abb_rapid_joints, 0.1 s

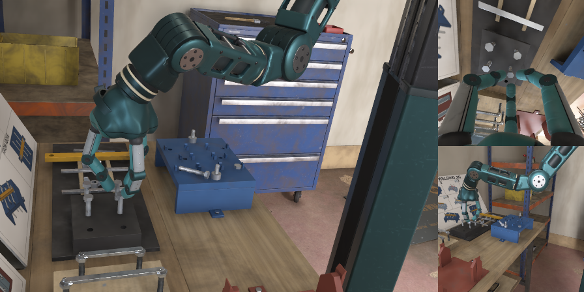R joints -55 28 76 -26 -74 -138, 407 390 88, 0 0 -100, -97 -23 0, 22, tips 0 -19 152, 17 10 152, -16 9 152. Torso joints 737. Base. Camera 213 987 442, 7 -91 -40, -98 -14 13
MoveAbsJ [-55.4,28.1,76.5,-26.5,-74.4,-138.0], vmax, fine, tool0;
g_MoveTo 21.7;
Set_thumb [0.0,-19.1,152.1];
Set_index [16.9,9.7,152.5];
Set_middle [-16.4,9.4,152.2];
Set_torso [737.5];
Set_base [0.0,0.0,0.0];

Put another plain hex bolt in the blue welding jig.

MoveAbsJ [-55.3,27.6,75.1,-26.6,-72.2,-137.2], vmax, fine, tool0;
g_MoveTo 21.5;
Set_thumb [0.0,-18.9,152.0];
Set_index [16.6,10.0,152.5];
Set_middle [-16.7,9.5,152.3];
